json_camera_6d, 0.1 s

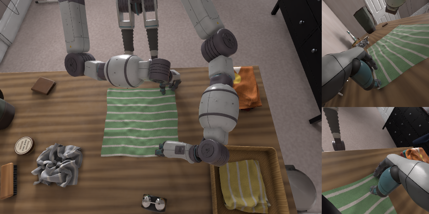R 36 -96 955, -12 55 82, 72 -52 46, 38, tips 21 30 153, 29 88 155, 6 88 155. L 41 208 819, -14 38 91, 98 15 9, 38, tips 21 -28 154, 30 -87 155, 6 -87 154. Base. Camera 1641, -6 -41 -91
{"right": {"position": [0.036, -0.096, 0.955], "rotation": [-0.687, -0.648, 0.330, 0.716, -0.525, 0.460], "gripper": 0.038, "thumb": [0.021, 0.030, 0.153], "index": [0.029, 0.088, 0.155], "middle": [0.006, 0.088, 0.155]}, "left": {"position": [0.041, 0.208, 0.819], "rotation": [0.104, -0.912, 0.397, 0.985, 0.150, 0.086], "gripper": 0.038, "thumb": [0.021, -0.028, 0.154], "index": [0.030, -0.087, 0.155], "middle": [0.006, -0.087, 0.154]}, "base": [0.000, 0.000, 0.000]}

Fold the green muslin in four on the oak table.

{"right": {"position": [0.033, -0.100, 0.945], "rotation": [-0.673, -0.656, 0.341, 0.730, -0.515, 0.450], "gripper": 0.063, "thumb": [0.021, 0.019, 0.153], "index": [0.029, 0.111, 0.154], "middle": [0.006, 0.099, 0.155]}, "left": {"position": [0.040, 0.205, 0.812], "rotation": [0.096, -0.915, 0.393, 0.985, 0.144, 0.097], "gripper": 0.069, "thumb": [0.022, -0.005, 0.153], "index": [0.030, -0.097, 0.155], "middle": [0.006, -0.098, 0.154]}, "base": [0.000, 0.000, 0.000]}
